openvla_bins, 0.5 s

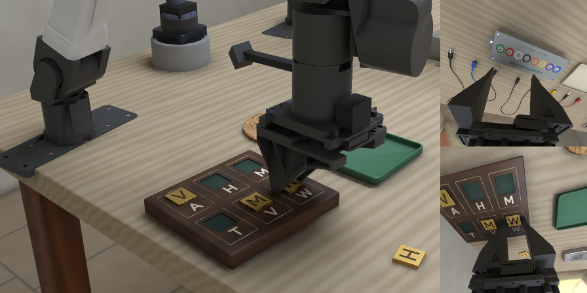R 73 31 706, 4 89 45, 74 -33 59, 34. L 426 -269 1044, 2 89 46, 58 -39 72, 75. Camera 390, -3 -88 -47

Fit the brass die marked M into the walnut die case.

127 124 125 129 127 129 115 128 128 128 128 128 128 255
